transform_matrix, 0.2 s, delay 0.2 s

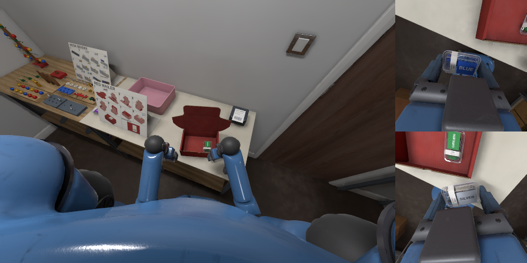R 385 -51 127, 18 12 -98, 42 -91 -3, 81. L 347 214 123, 19 0 -98, 0 -100 0, 81. Base. Camera 99 11 809, 53 9 -84, 16 -99 0
right matrix: 0.887 0.424 0.184 0.385 0.408 -0.905 0.119 -0.051 0.217 -0.031 -0.976 0.127; gripper: 0.081
left matrix: 0.982 0.001 0.187 0.347 0.001 -1.000 -0.001 0.214 0.187 0.001 -0.982 0.123; gripper: 0.081
base: 0.000 0.000 0.000

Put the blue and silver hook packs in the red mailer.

right matrix: 0.407 0.903 0.137 0.444 0.896 -0.424 0.129 0.020 0.175 0.070 -0.982 0.135; gripper: 0.078
left matrix: 0.982 0.001 0.186 0.348 0.001 -1.000 -0.001 0.214 0.186 0.002 -0.982 0.123; gripper: 0.079
